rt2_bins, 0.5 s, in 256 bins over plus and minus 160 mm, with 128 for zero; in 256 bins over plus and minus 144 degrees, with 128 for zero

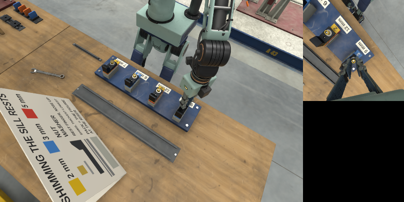R 385 354 103, 0 1 -100, -90 44 0, 16. Base. Camera 741 367 689, -43 -20 -88, -55 83 8

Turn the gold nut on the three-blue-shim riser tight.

0 128 128 128 128 128 144 213 128 128 128
